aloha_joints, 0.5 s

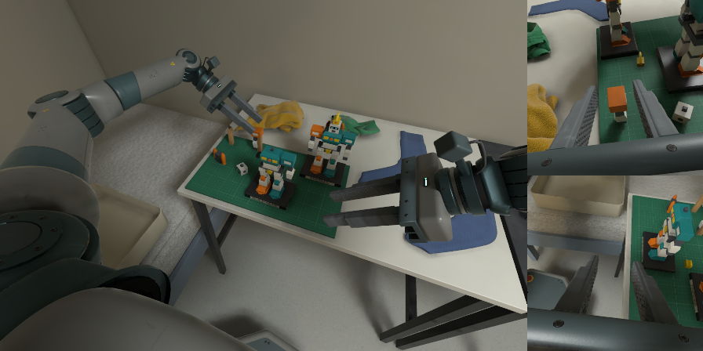R joints 132 22 -139 135 -131 -7 48, 402 51 209, -10 74 -66, 99 13 0, 47. L joints 64 62 -64 74 -48 76 -81, 649 379 119, 12 -81 -58, -99 -14 0, 50. Torso joints 612. Camera 123 41 575, 57 33 -75, 50 -87 0
[1.119, 1.088, -1.116, 1.285, -0.845, 1.325, -1.408, 0.39, 2.296, 0.391, -2.428, 2.349, -2.282, -0.122, 0.845, 0.36, 0.612]

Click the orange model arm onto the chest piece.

[1.104, 1.079, -1.142, 1.301, -0.843, 1.274, -1.425, 0.39, 2.296, 0.391, -2.427, 2.349, -2.282, -0.121, 0.845, 0.36, 0.612]
